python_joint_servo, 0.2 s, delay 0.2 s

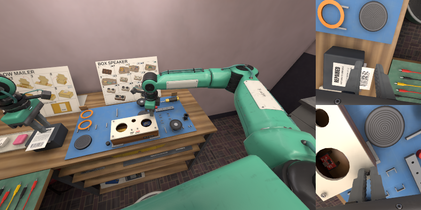R joints 90 36 -95 108 88 -85 5, 545 -126 94, 0 0 -100, 92 -40 0, 8. L joints 93 63 -85 109 -86 97 -48, 538 342 181, -1 0 -100, -100 8 1, 22. Torso joints 576. Base. Camera 133 -25 571, 68 -23 -70, -31 -95 0
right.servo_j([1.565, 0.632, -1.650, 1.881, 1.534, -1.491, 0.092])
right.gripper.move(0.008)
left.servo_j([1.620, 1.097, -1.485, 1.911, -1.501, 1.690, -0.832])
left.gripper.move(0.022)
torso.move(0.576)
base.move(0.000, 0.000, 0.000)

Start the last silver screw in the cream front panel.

right.servo_j([1.552, 0.633, -1.641, 1.875, 1.529, -1.489, 1.020])
right.gripper.move(0.000)
left.servo_j([1.620, 1.095, -1.485, 1.908, -1.501, 1.690, -0.833])
